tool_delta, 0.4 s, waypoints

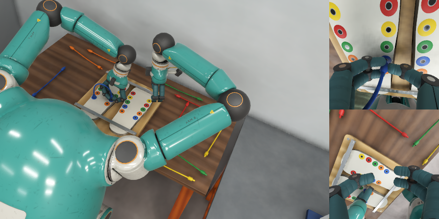R 87 810 749, 1 100 -2, 15 -2 -99, 32, tips 0 -25 130, 12 24 131, -12 24 131. L -85 932 812, -22 97 -9, 83 14 -54, 1, tips 0 13 129, 12 -5 131, -12 -5 131. Base. Camera 1752, 12 76 64, 99 -15 0

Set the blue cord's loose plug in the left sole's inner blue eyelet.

R500500500t500500500i500500500m500500500 L501502510500500500499t500496498i500505497m500504498 B500500500
